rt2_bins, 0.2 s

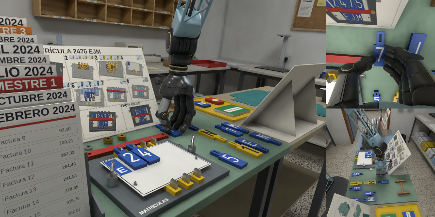R 787 51 30, 0 0 -100, 24 -97 0, 20, tips 0 -23 176, 30 20 178, 0 20 178, -30 20 178. Base. Camera 97 511 335, 82 -49 -29, -49 -87 9

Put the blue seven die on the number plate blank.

0 128 128 128 128 128 128 252 128 129 128 128 130 127 128 126 128 128 125 128 128 128 128
